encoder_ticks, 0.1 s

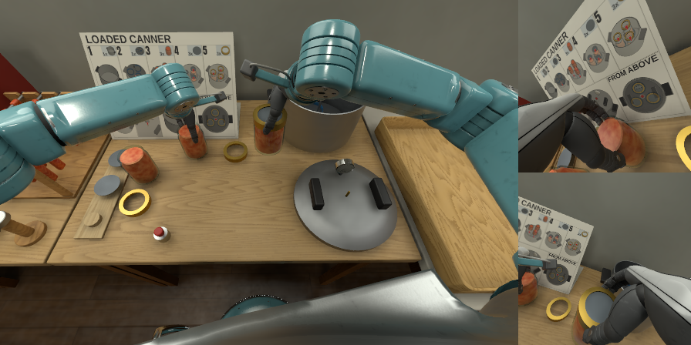R joints 79 38 -66 125 43 -100 104, 506 -119 1009, 14 30 -94, 91 -42 0, 69, tips 15 4 124, 24 88 126, 6 88 125. L joints 89 16 -92 77 44 -82 90, 624 88 894, 0 0 -100, -92 -38 0, 61, tips 15 -8 125, 24 -83 126, 6 -83 125. Torso joints 279. Base. Camera 150 -15 1322, 55 -12 -82, -21 -98 0
2951,2483,1296,3472,2533,916,3231,69,15,4,124,24,88,126,6,88,125,3056,2225,1004,2925,2552,1121,3069,61,15,-8,125,24,-83,126,6,-83,125,279,0,0,2048

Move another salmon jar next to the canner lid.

2991,2489,1332,3415,2561,885,3219,54,16,29,122,23,76,126,6,75,123,3056,2225,1003,2925,2552,1120,3069,45,16,-33,122,23,-71,125,6,-70,122,279,0,0,2048
